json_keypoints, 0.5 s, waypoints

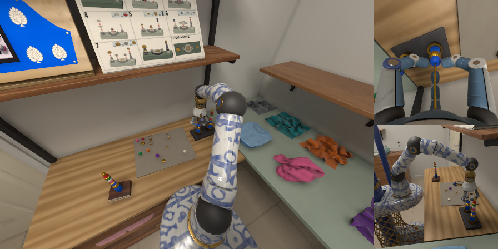R 547 -237 896, 0 0 -100, 78 62 0, 26, tips 0 -23 132, 18 10 133, -18 9 133. Base. Camera 14 115 1500, 65 -32 -69, -44 -90 0
{"arm": {"points": [546.4, -237.3, 1015.8, 528.5, -251.4, 895.7, 564.6, -222.8, 895.9], "thumb": [0.0, -22.8, 132.5], "index": [17.7, 9.6, 132.8], "middle": [-17.8, 9.1, 132.8]}, "base": [0.0, 0.0, 0.000]}

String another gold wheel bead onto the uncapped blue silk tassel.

{"arm": {"points": [545.1, -228.9, 1022.2, 524.6, -245.1, 902.1, 565.9, -212.2, 902.2], "thumb": [0.0, -24.7, 132.5], "index": [21.1, 11.3, 132.8], "middle": [-21.2, 11.3, 132.8]}, "base": [0.1, -0.1, 0.000]}
